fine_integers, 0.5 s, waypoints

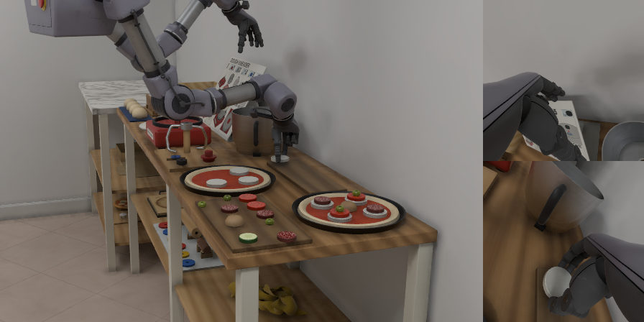R 561 -187 36, 0 0 -100, 71 70 0, 48, tips 15 14 124, 23 77 125, 5 77 125, -11 40 60, -27 38 55. L 650 113 344, 13 -2 -99, -92 -39 -11, 96, tips 15 12 123, 26 -105 124, 5 -106 125, -16 -106 122, -40 -102 103. Base. Camera -543 -1649 512, 53 81 -26, 84 -55 0
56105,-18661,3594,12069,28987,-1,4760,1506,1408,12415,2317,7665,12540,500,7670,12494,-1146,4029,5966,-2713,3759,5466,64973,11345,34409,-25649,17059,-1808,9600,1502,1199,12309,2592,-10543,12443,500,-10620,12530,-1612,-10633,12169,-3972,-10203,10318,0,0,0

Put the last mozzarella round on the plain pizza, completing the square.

48441,-18623,8066,12069,28989,14,3249,1581,2104,12355,2331,7371,12456,500,7356,12433,-1151,4171,5770,-2723,3899,5265,64998,11336,34438,-25647,17057,-1812,9600,1500,1194,12310,2592,-10540,12445,500,-10616,12531,-1611,-10632,12168,-3972,-10201,10319,6,19,-1
